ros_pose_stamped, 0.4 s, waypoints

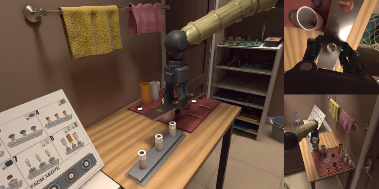R 702 77 976, 0 0 -100, -100 9 0, 59. Camera 313 639 1315, 66 -63 -41, -71 -70 -6
pose: {position: {x: 0.7019, y: 0.0770, z: 0.9758}, orientation: {x: 0.675, y: -0.738, z: 0.001, w: 0.002}}
gripper: {position: 0.0587}

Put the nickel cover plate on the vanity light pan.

pose: {position: {x: 0.6758, y: 0.2046, z: 0.9765}, orientation: {x: 0.739, y: -0.673, z: 0.002, w: 0.002}}
gripper: {position: 0.0455}
